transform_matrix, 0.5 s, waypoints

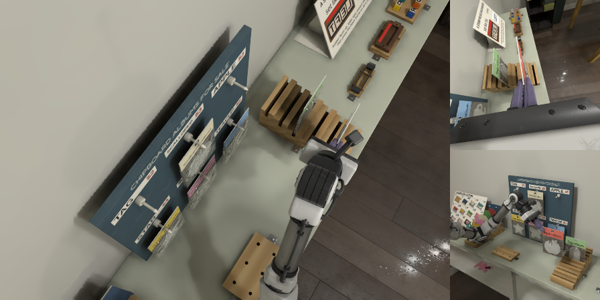R 671 -251 285, 15 -73 -67, -98 -20 0, 1. Base. Camera 606 187 1162, 26 -27 -93, -73 -68 0
matrix: 0.131 -0.981 0.146 0.671 -0.656 -0.196 -0.729 -0.251 0.744 0.000 -0.669 0.285; gripper: 0.001
base: 0.000 0.000 0.000

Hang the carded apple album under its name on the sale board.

matrix: 0.221 -0.945 0.241 0.808 -0.630 -0.327 -0.705 -0.136 0.745 0.004 -0.668 0.375; gripper: 0.000
